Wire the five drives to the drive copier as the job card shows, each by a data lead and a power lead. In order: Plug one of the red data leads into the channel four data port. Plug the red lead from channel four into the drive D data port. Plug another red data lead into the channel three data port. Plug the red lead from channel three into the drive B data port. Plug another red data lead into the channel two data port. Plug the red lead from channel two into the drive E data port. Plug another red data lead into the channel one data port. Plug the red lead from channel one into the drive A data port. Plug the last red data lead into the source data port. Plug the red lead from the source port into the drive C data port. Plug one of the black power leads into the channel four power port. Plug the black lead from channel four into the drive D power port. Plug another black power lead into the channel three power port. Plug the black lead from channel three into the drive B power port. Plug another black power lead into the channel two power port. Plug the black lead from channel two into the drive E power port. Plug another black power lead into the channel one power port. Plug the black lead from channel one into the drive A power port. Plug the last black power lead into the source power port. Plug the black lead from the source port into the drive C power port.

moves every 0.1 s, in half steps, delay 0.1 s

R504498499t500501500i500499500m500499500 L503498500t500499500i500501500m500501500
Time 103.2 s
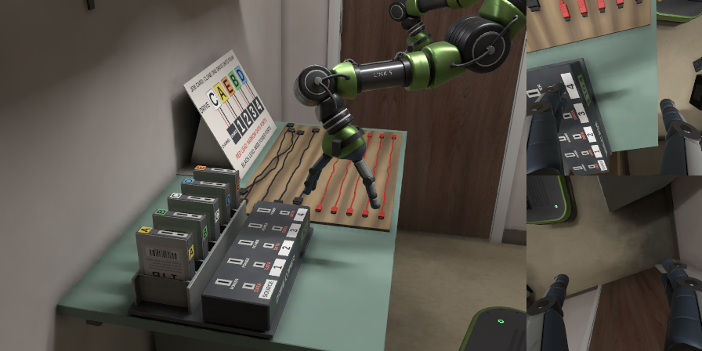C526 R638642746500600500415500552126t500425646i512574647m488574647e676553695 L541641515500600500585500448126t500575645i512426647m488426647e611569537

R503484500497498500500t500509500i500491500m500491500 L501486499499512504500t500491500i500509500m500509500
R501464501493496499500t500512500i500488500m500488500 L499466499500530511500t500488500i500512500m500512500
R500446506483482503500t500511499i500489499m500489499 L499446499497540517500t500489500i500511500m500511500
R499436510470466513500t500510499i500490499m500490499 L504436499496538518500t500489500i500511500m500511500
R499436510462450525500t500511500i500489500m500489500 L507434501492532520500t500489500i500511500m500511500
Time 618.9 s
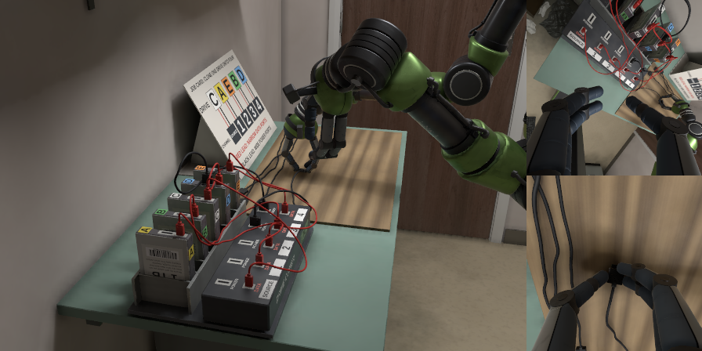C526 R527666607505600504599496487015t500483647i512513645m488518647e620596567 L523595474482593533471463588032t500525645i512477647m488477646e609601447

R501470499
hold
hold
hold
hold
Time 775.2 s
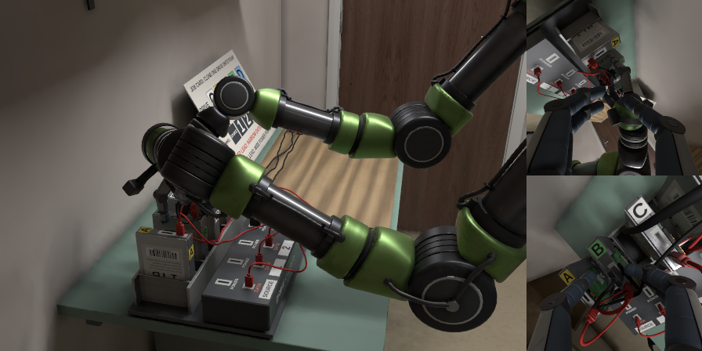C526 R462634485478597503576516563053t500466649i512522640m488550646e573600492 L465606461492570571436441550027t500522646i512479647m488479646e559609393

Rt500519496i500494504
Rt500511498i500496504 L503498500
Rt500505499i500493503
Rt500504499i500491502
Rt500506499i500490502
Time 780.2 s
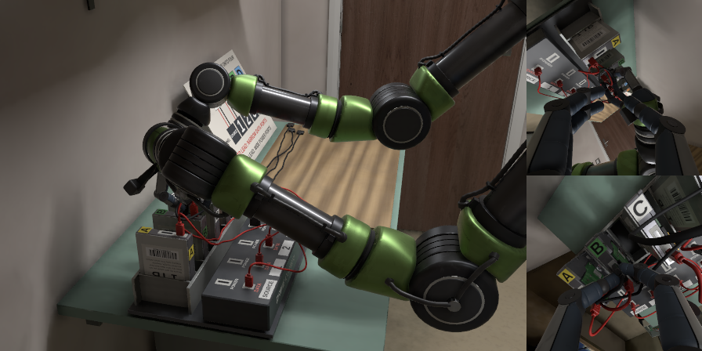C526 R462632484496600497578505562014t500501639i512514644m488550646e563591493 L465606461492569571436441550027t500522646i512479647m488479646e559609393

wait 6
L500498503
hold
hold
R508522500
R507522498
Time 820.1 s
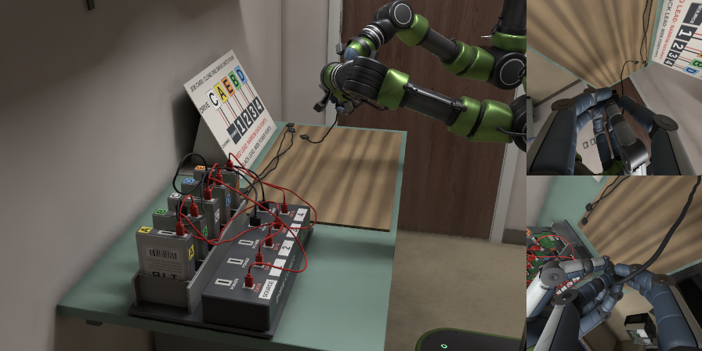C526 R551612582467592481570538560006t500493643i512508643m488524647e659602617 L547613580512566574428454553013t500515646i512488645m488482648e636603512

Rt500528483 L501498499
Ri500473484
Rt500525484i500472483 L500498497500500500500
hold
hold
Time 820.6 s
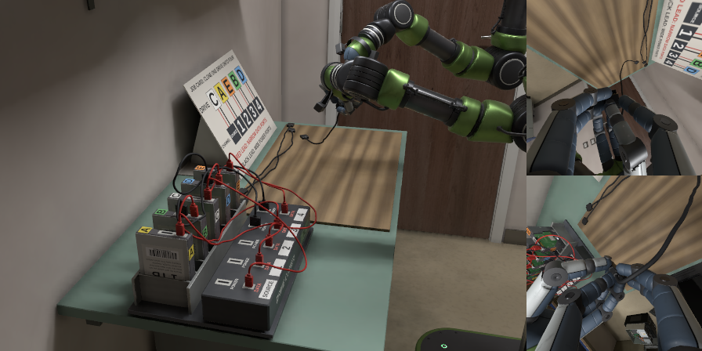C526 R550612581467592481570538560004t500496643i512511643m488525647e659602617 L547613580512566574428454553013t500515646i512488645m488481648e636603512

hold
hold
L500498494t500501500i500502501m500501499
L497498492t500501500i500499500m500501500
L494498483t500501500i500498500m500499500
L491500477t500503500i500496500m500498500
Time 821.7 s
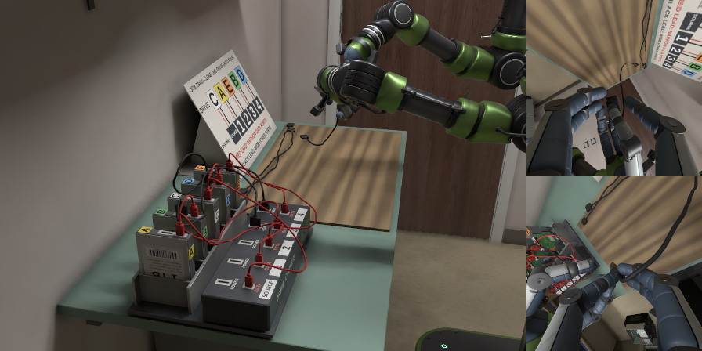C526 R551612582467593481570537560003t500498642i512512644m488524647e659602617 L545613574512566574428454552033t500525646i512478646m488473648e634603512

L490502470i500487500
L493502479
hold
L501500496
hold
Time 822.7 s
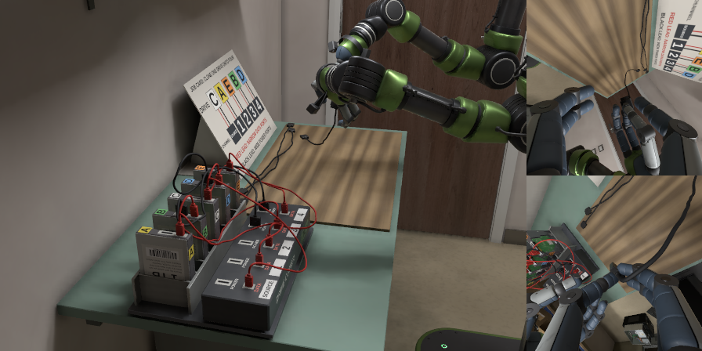C526 R544611582472595486573531561003t500498642i512512644m488524647e652602616 L543611564508573568436452560053t500535646i512466647m488466647e632603512

R387456510529514467500 L504444398454522550500t500494499i500504499m500504499
R393450510531516466500 L506442397451522550500t500481494i500515496m500515496
R404440510529516467500 L509442402453520546500t500496499i500502499m500503499
R420438511526516473500 L510448412457518539500t500485495i500512497m500512497
R446450509518512481500 L508464440469512526500t500506503i500497502m500497502
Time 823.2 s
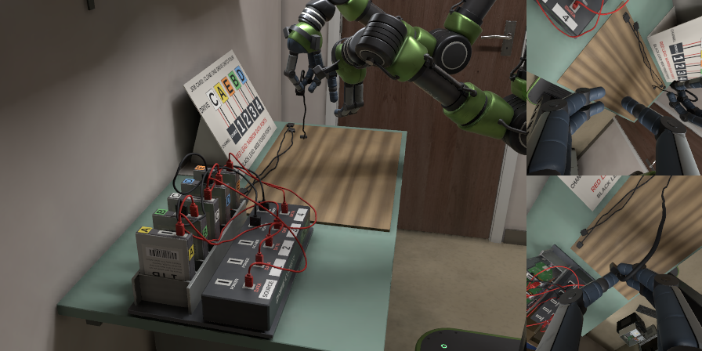C526 R521601585497600508583498556003t500498642i512512644m488524647e612585607 L542600541486591540465458584022t500518643i512480644m488480645e629602511

hold
L503492489
Lt500504501
hold
hold
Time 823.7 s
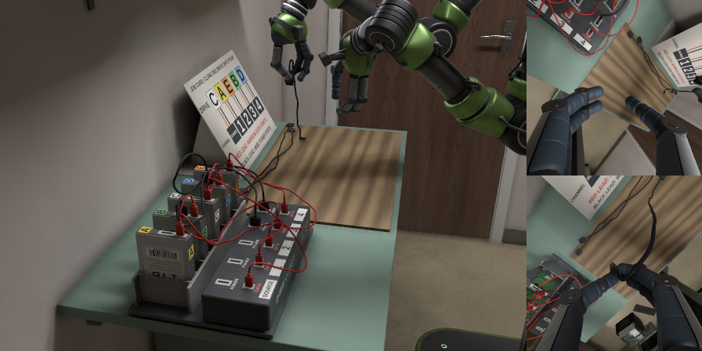C526 R517597586502599513584492553003t500498642i512512644m488524647e606581605 L542597537482592533469462588031t500524646i512477646m488476647e628602511

hold
hold
R501500501
L503498503
hold
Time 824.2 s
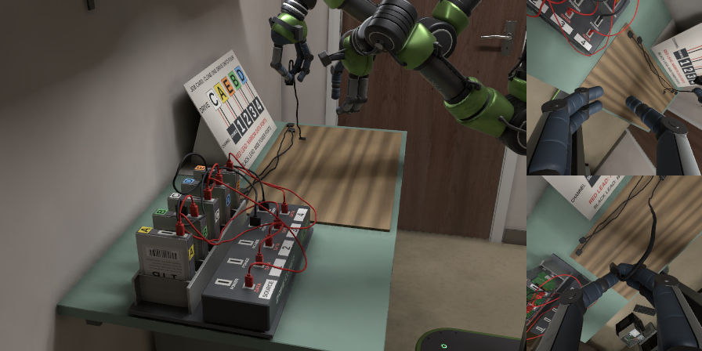C526 R517598586502599513584492553003t500498642i512512644m488524647e606581605 L542597537482593533469462588032t500525646i512477646m488476647e628602511

R503498503
hold
hold
B500502500
B500509500
B500518500
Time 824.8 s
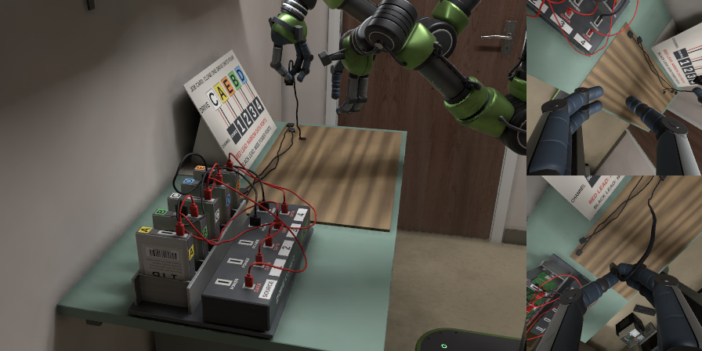C526 R517598586502599513584492553003t500498642i512512644m488524647e606581605 L542597537482593533469463588032t500525646i512477646m488476647e628602511

B500527500
B500536501
B500544501
B500550500
B500555500
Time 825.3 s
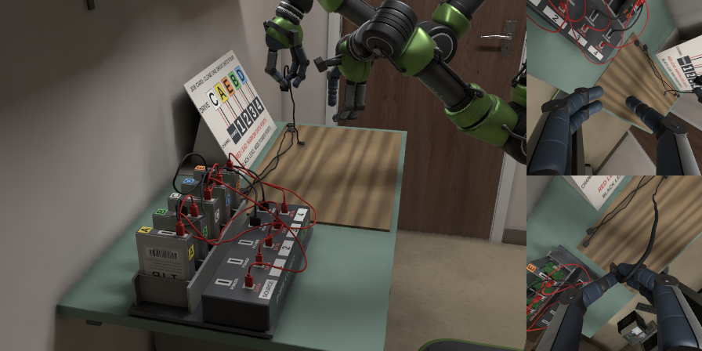C526 R513598571501599512584492554002t500498642i512512644m488524647e602581590 L538597522482593533469463588032t500525646i512477646m488476647e624602495

B500558501
B500561501
B500562500
B500561500
B500558501
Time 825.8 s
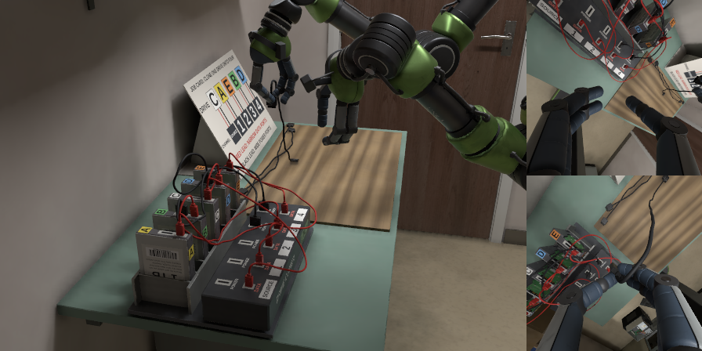C526 R505598540502599513584492554002t500498642i512512644m488524647e594581559 L530597491482593533469463587032t500525646i512477646m488476647e616602465

B499555501
L503498506 B500550500
L504498507499500501500 B500544500
L503498506 B500536501
B500527501
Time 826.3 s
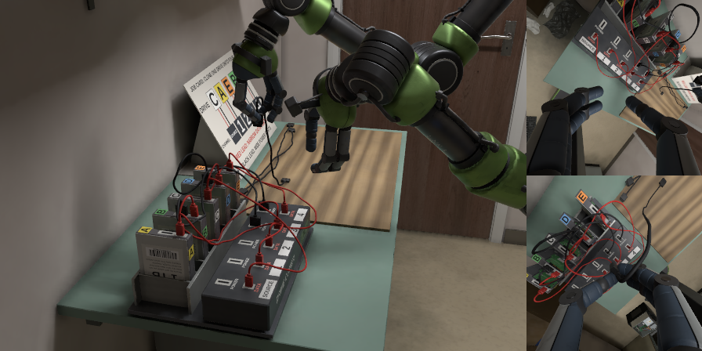C526 R498598512502599513584492554002t500498642i512512644m488524647e587581532 L523597463482592533469462587032t500525646i512477646m488476647e609602438

B500518500
B500509500
hold
hold
hold
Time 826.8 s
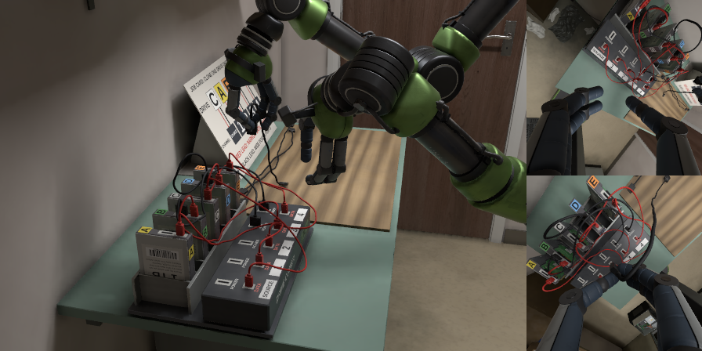C526 R495598504502599513584492554002t500498642i512512644m488524647e584581524 L521597455481593533469463587032t500525646i512477646m488476647e607602430

hold
hold
hold
hold
R504498504
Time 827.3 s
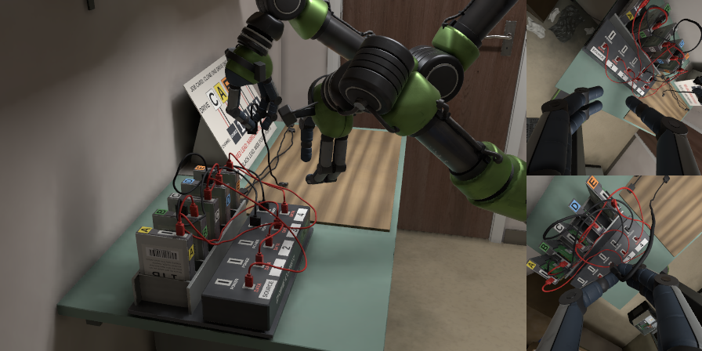C526 R495598504502599513584492554002t500498642i512512644m488524647e584581524 L521597455481593533469463587032t500525646i512477646m488476647e607602430

hold
R504500504 L504500504
R503512503e497512500 L503512503e497512500
R503528500e497528500 L503528500e497530500
R503548500e499546501 L503548500e500546500
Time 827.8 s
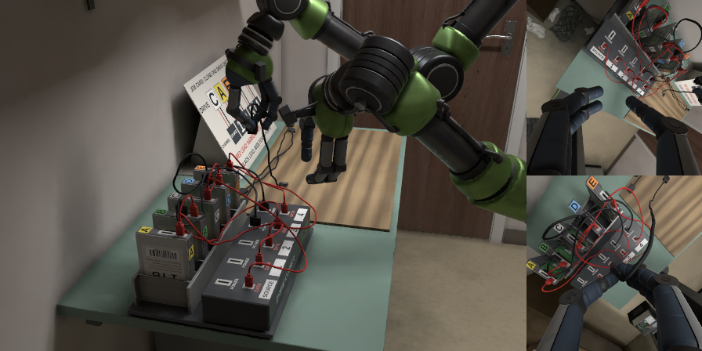C526 R496598504501599513584492554002t500498642i512512644m488524647e584581524 L521598455481593533469463587032t500525646i512477646m488476647e607603430

R501560501e500554500 L503558500e503554500
R501564501e501556501 L501562501e503556500
R503556503e500554500 L503556503e500556500
R504542501e494550500 L503542503e492552500
hold
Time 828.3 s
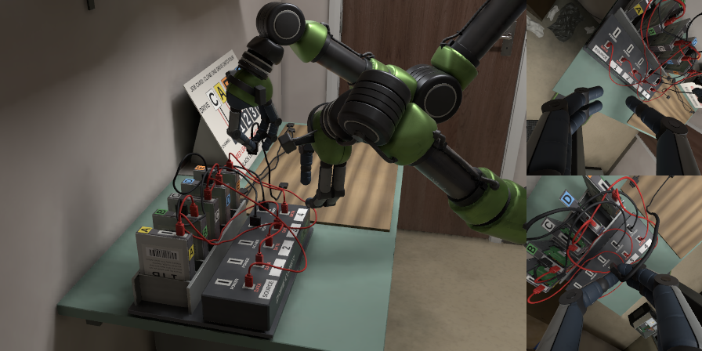C526 R495610504502599513584492554002t500498642i512512644m488524647e585591524 L521609455481593533469463587032t500525646i512477646m488476647e608613430

hold
hold
hold
R488500475499500496500
R474502447498500493500
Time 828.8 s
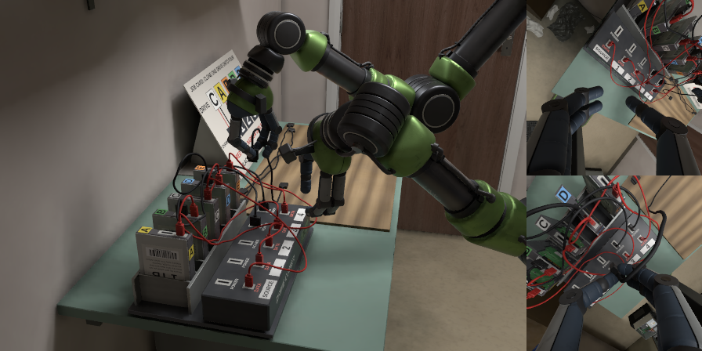C526 R496612504502599513584492554002t500498642i512512644m488524647e584595524 L521612455481593533469463587032t500525646i512477646m488476647e607617430

R465514424498500490500
R465530418497502489500
R472554428497502489500
R482572444496502490500
R494586469496500490500
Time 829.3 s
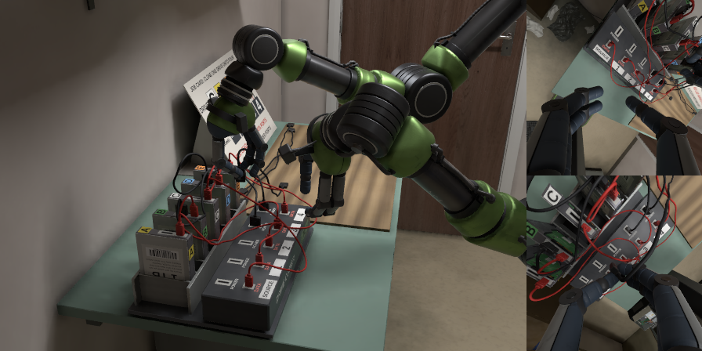C526 R488620488510599511583485553002t500498642i512512644m488524647e577587517 L521612455481593533469463587032t500525646i512477646m488476647e607617430

R501594493496500490500
R506596514496500490500
R509594531497502492500
R510586535498502493500
R512576534 L503500500
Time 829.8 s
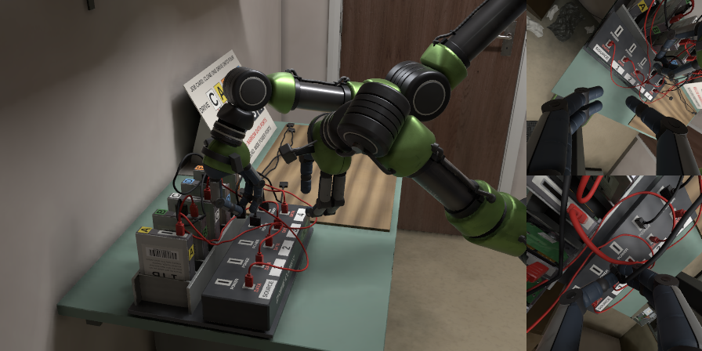C526 R489637489517598509582481553002t500498642i512512644m488524647e577587518 L521612455481593533469463587032t500525646i512477646m488476647e607617430

R510566527499500499500
R509554520
R506534511
R504518507
hold
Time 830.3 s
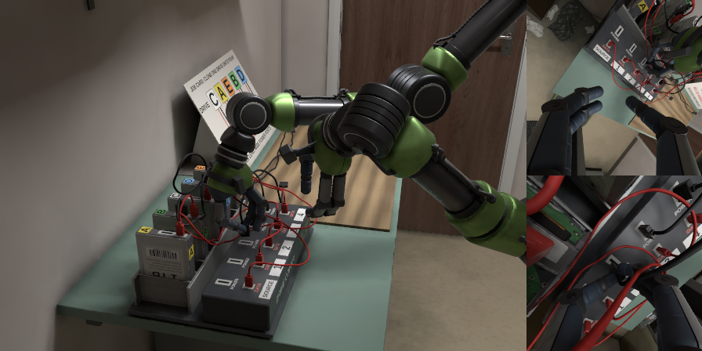C526 R490649494518598509582480553002t500499642i512512644m488524647e578589520 L521612455481593533469463587032t500525646i512477646m488476647e607617430

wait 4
L503498503
hold
hold
R503502503 L503498503
R503506503
R506508503
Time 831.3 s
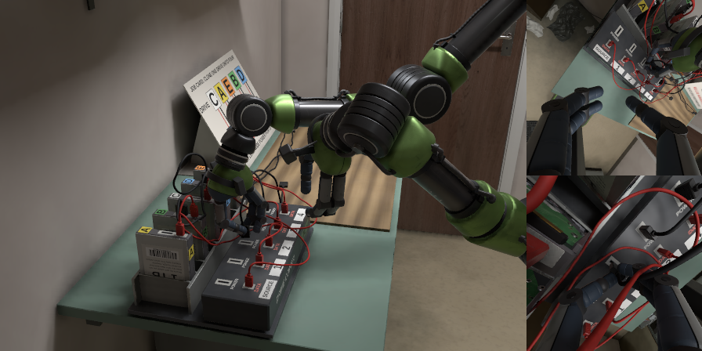C526 R490650494518598508582480553002t500499642i512512644m488524647e578589520 L521612455481593533469463587032t500525646i512477646m488476647e607617430

R506510503
R504510501
R504510501
hold
hold
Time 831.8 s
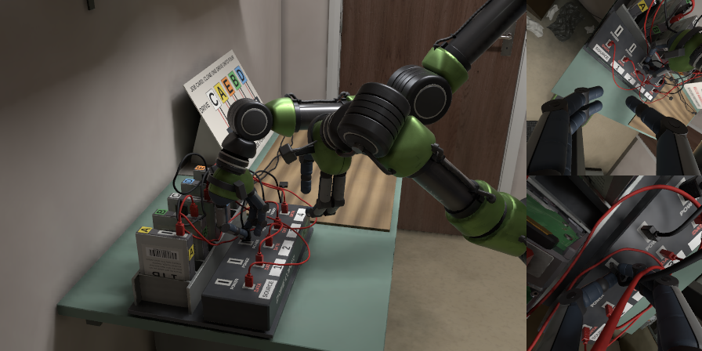C526 R490652494518598509582480553002t500499642i512512644m488524647e579590520 L521612455481593533469463587032t500525646i512477646m488476647e607617430

hold
R500500503
R499498504
R497498503
R497498503
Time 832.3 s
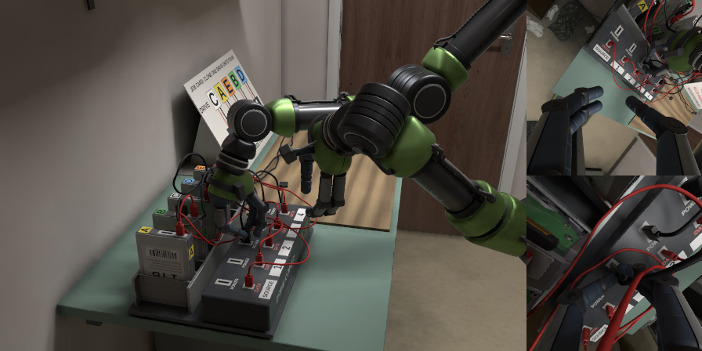C526 R490652494518598508582480553002t500499642i512513644m488524647e578589520 L521612455481593533469463587032t500525646i512477646m488476647e607617430

R497498503
hold
R500500503
hold
R500502503
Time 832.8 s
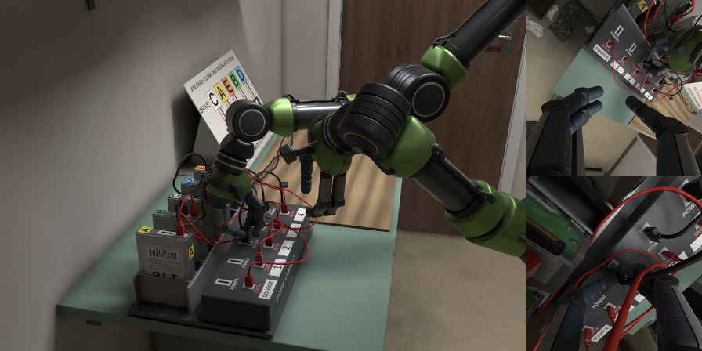C526 R489652494518598508582480553002t500499642i512513644m488524647e578588520 L521612455481593533469463587032t500525646i512477646m488476647e607617430

R503506503499500501500
R506508503502500510500
R510510501504500518500
R514514500509500528500
R517516500509500531500
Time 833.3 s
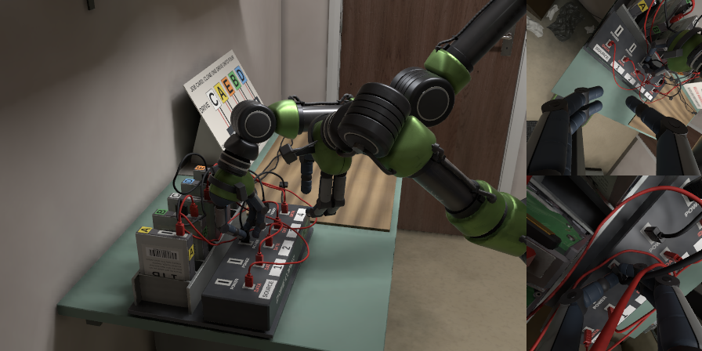C526 R490653494510599510584486553002t500500642i512514644m488524647e582593521 L521612455481593533469463587032t500525646i512477646m488476647e607617430

R514518500506500525500
R511520500 L501498501
R507524501
R506526503
R506528503499500496500
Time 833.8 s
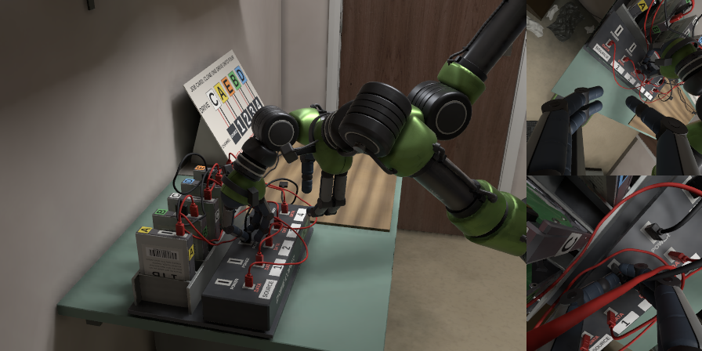C526 R491654493499599513585494553001t500501641i512515643m488524647e589598521 L521612455481593533469463587032t500525646i512477646m488476647e607617430

R507528504498500490500
R507526504497500486500
R510526504496500482500
R509522506496500485500
R510520504
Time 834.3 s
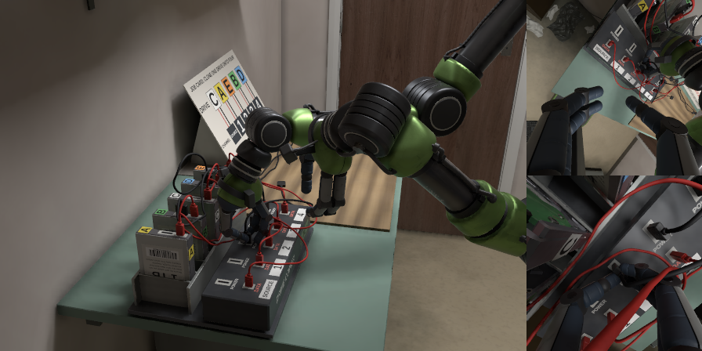C526 R491655493505599512584489553001t500501640i512515643m488524647e586596520 L521612455481593533469463587032t500525646i512477646m488476647e607617430

R510520504
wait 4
L500500503
hold
hold
R510512504
R510504504
R510496504
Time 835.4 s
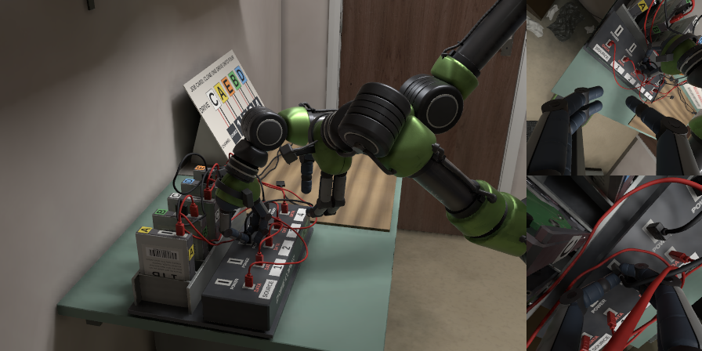C526 R491655493508599511584488553001t500501640i512515643m488524647e584595520 L521612455481593533469463587032t500525646i512477646m488476647e607617430

R510490504 L501498501
R509490503
hold
hold
hold
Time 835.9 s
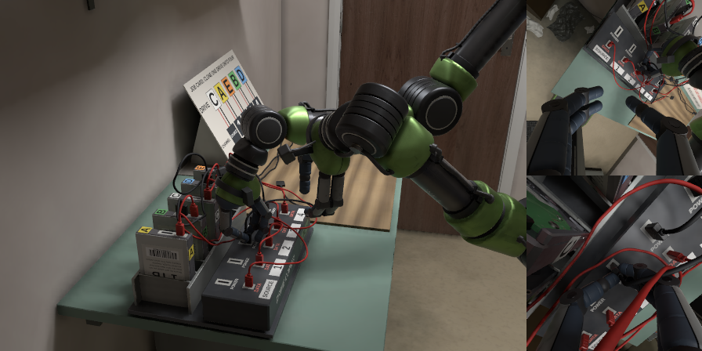C526 R491654494508599511584487553002t500500642i512514644m488524647e585595521 L520612455481593533469463587032t500525646i512477646m488476647e607617430

hold
hold
hold
hold
L507498501
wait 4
R507496501t500485503i500510503m500498500
Rt500459503i500521503m500507500
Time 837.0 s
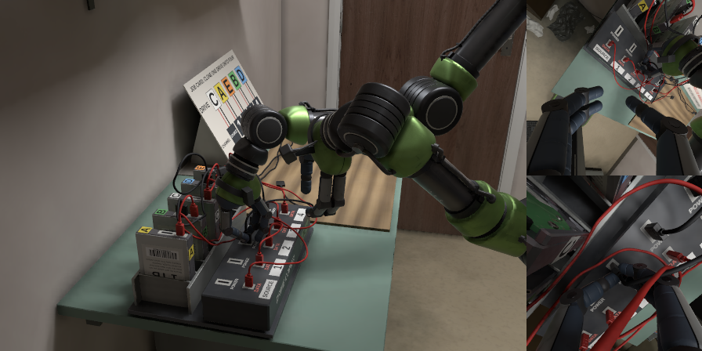C526 R491654494508599510584487553002t500500642i512514644m488524647e585595521 L521612455481593533469463587032t500525646i512477646m488476647e607617430

Rt500452501i500527502m500509500
Rt500472500i500517500
R501502501t500494500i500504500
R501500501t500504501i500497500m500502500
R501490501t500505501
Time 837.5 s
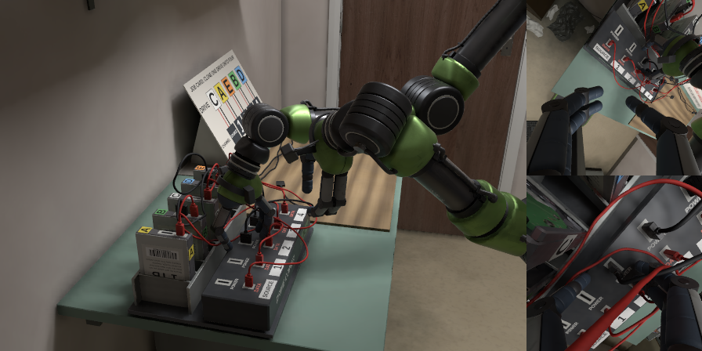C526 R492654494508599511584487553059t500458644i512536647m488532647e585595521 L521612455481593533469463587032t500525646i512477646m488476647e607617430

R504478504t500505501
R504468501t500505501
R504456501t500503500
R503432500
R501404501
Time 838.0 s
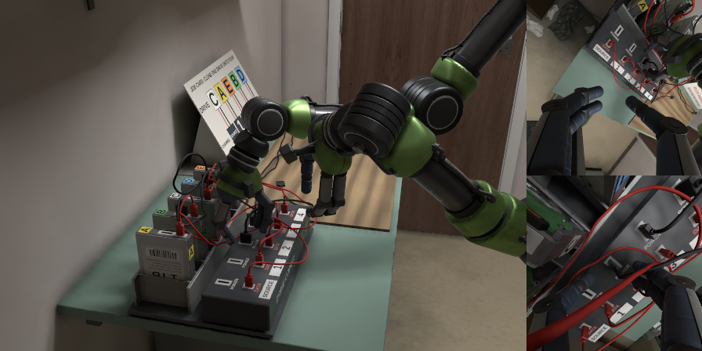C526 R492650494509599511584487553051t500465646i512533647m488533647e585595521 L521612455481593533469463587032t500525646i512477646m488476647e607617430

R501380501
R501368501
R504362507497500500500
R507362515494500500500
R512368537487500499500
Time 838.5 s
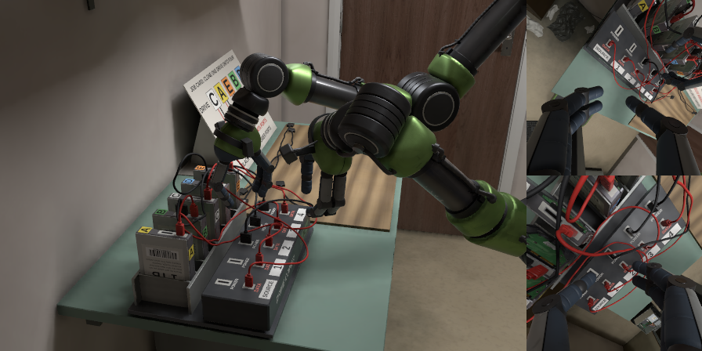C526 R492624494508599510584488553050t500466645i512533647m488533647e581592520 L521612455481593533469463587032t500525646i512477646m488476647e607617430

R518378559480502497500
R525406592472502495500
R531434614466504495500
R534466631465506493500
R536492638465510493500
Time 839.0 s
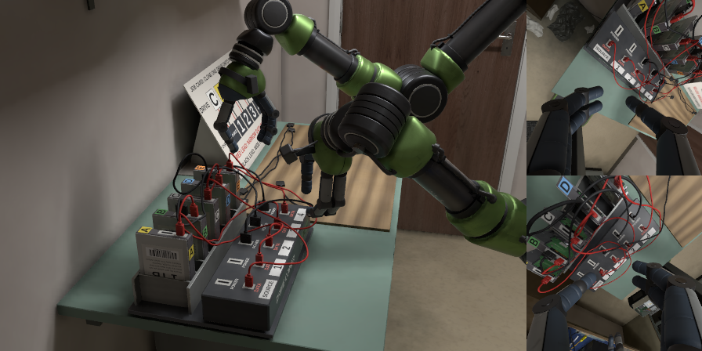C526 R495605506509599496584494553050t500466645i512533647m488533647e579591528 L521612455481593533469463587032t500525646i512477646m488476647e607617430

R537512640467514496500
R537526637470518496500
R537536634475520498500
R534544631482522499500
R531552628487522502500
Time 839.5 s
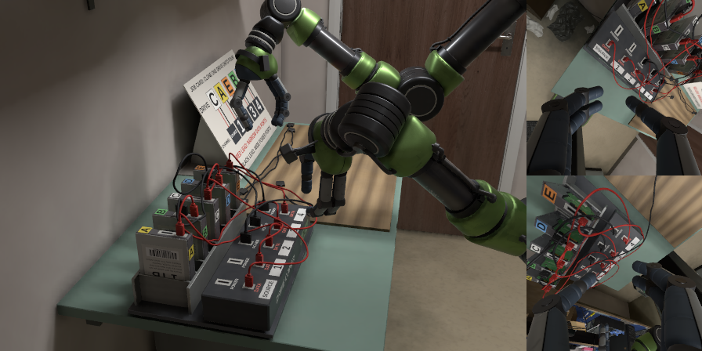C526 R502607533510596473589503545050t500466645i512533647m488533647e586597546 L521612455481593533469463587032t500525646i512477646m488476647e607617430

R529560625493522502500
R526568620501520501500
R523576614509516503500
R520582609516510504500
R518586604521506504500
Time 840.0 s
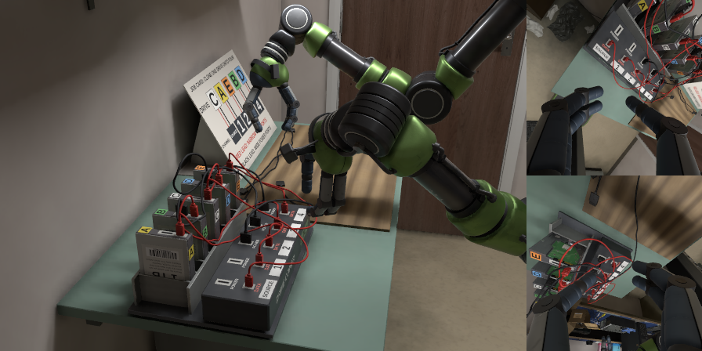C526 R507621560504595468595506531050t500466645i512533647m488533647e597603556 L521612455481593533469463587032t500525646i512477646m488476647e607617430

R517590600527500504500
R517592597533496504500
R517596595535492504500
R518594593537490502500
R515584585537488502500
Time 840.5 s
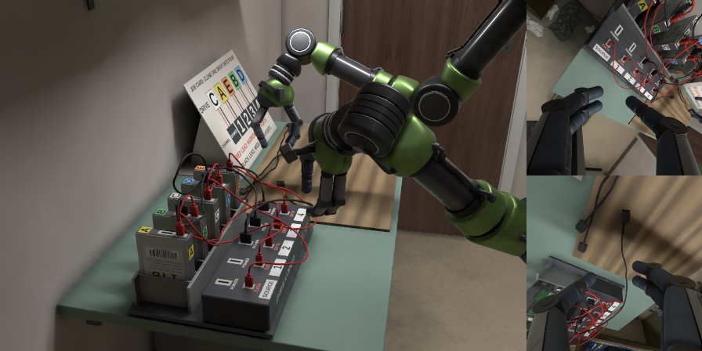C526 R510638579502599484595503532050t500466645i512533647m488533647e601605557 L521612455481593533469463587032t500525646i512477646m488476647e607617430

R515572571533486501500
R511548547524490501500
hold
hold
R503500503
